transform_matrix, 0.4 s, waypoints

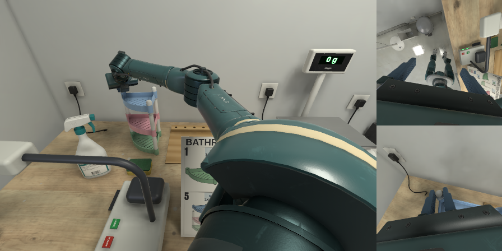R 701 -539 270, 64 -39 -66, -52 -85 -1, 19. L 403 106 517, 0 0 -100, 0 -100 0, 110. Base. Head -58 34. Camera 76 -75 568, 43 -70 -57, -85 -52 0
right matrix: 0.562 -0.524 0.640 0.701 -0.351 -0.852 -0.389 -0.539 0.749 -0.006 -0.662 0.270; gripper: 0.019
left matrix: 1.000 0.000 0.000 0.403 0.000 -1.000 0.000 0.106 0.000 0.000 -1.000 0.517; gripper: 0.110
base: 0.000 0.000 0.000
head: -1.020 0.601

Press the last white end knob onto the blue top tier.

right matrix: 0.563 -0.525 0.639 0.701 -0.351 -0.851 -0.390 -0.539 0.748 -0.005 -0.663 0.270; gripper: 0.000
left matrix: 1.000 0.000 0.000 0.403 0.000 -1.000 0.000 0.106 0.000 0.000 -1.000 0.516
head: -1.018 0.601
